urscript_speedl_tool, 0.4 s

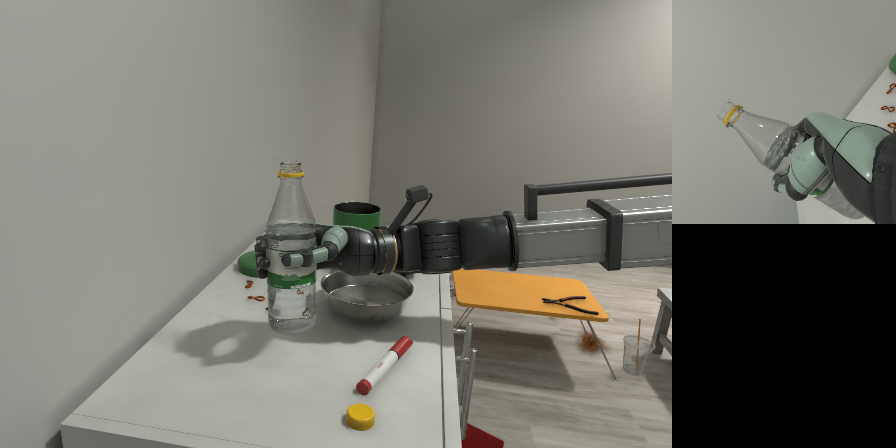R -62 218 577, -60 -2 -80, -80 5 60, 24, tips 14 27 122, 21 69 124, 3 61 124, -13 68 121. Camera 372, 1 29 96, 100 -4 0

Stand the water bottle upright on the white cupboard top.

speedl(in_tool([-0.081, 0.003, 0.002, 0.00, 0.00, 0.00]), a=5)
rq_move(232)
set_thumb([0.000, 0.000, 0.000])
set_index([0.000, 0.000, 0.000])
set_middle([0.000, 0.000, 0.000])
set_ring([0.000, 0.000, 0.000])
